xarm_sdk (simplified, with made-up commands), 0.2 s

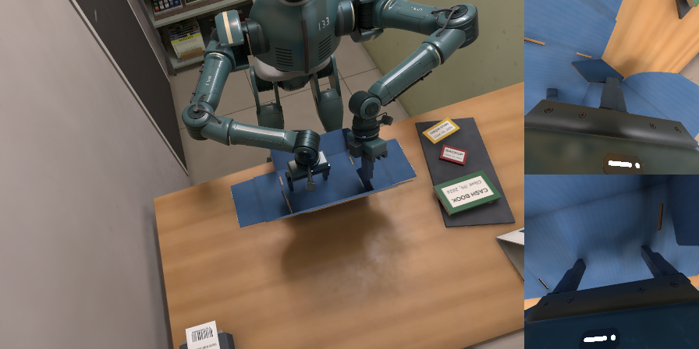R 477 -78 15, 0 0 -100, 10 -100 0, 100. L 537 80 96, 48 1 -88, 84 28 46, 0. Base. Camera 960 -185 971, -49 -3 -87, 18 98 -13
right.set_servo_cartesian([476.5, -77.9, 14.8, -180.0, 0.1, 5.7])
right.set_gripper_position(771)
left.set_servo_cartesian([536.7, 79.8, 95.8, 152.2, 7.4, 104.6])
left.set_gripper_position(0)
base.move(0.0, 0.0, 0.0)

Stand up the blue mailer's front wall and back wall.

right.set_servo_cartesian([477.9, -79.4, 1.9, -179.9, 0.5, 5.2])
right.set_gripper_position(774)
left.set_servo_cartesian([521.1, 80.1, 76.7, 151.2, 7.4, 104.5])
